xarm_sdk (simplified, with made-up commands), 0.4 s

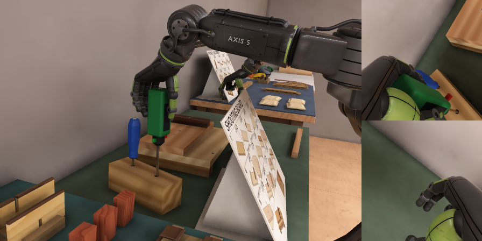R 432 -397 142, 0 -1 -100, 98 -21 0, 47, tips 15 16 124, 24 77 125, 6 78 125, -10 40 67, -21 39 60. L 572 356 227, -2 1 -100, -77 64 2, 34, tips 28 -22 124, 19 -74 126, 3 -69 125, -13 -64 121, -28 -66 109. Base. Camera 399 1058 408, 17 -95 -26, -98 -19 7
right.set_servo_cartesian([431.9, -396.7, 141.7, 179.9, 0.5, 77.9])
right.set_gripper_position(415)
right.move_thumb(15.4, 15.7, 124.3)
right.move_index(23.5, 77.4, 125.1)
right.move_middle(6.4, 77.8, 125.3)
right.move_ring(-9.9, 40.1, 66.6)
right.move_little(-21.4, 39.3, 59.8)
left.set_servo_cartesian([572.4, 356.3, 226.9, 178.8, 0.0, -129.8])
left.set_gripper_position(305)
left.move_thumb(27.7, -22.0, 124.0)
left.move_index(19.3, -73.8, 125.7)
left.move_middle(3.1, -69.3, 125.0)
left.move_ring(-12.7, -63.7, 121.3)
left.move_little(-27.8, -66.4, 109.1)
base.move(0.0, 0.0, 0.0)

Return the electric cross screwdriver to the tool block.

right.set_servo_cartesian([431.9, -396.7, 141.6, 180.0, 0.4, 77.9])
right.set_gripper_position(417)
right.move_thumb(15.3, 15.2, 124.5)
right.move_index(23.5, 77.5, 125.1)
right.move_middle(6.4, 77.6, 125.6)
right.move_little(-21.1, 39.3, 59.9)
left.set_servo_cartesian([572.8, 355.4, 219.5, 178.8, 0.0, -129.8])
left.set_gripper_position(173)
left.move_thumb(25.9, -39.7, 120.0)
left.move_index(19.7, -62.4, 123.6)
left.move_middle(3.6, -65.0, 123.4)
left.move_ring(-12.3, -61.1, 120.9)
left.move_little(-27.7, -66.3, 109.1)
base.move(0.2, 0.1, 0.0)
